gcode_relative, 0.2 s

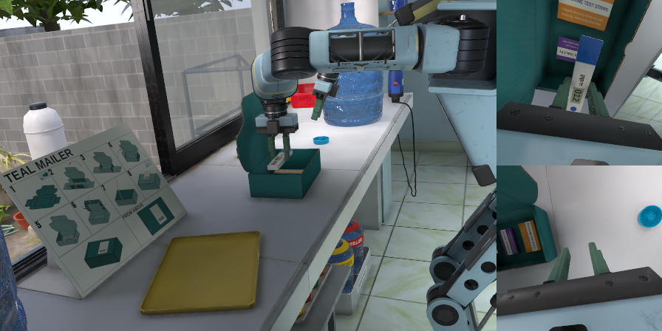R 489 -187 160, 34 2 -94, 5 -100 -1, 34. L 521 105 111, -1 1 -100, -100 -3 1, 29. Base. Camera 62 1327 524, 40 -86 -31, -92 -38 -11

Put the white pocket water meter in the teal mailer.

T2 G91 G1 X4.0 Y-46.6 Z-5.9 A0.0 B0.0 C0.0 S26.0
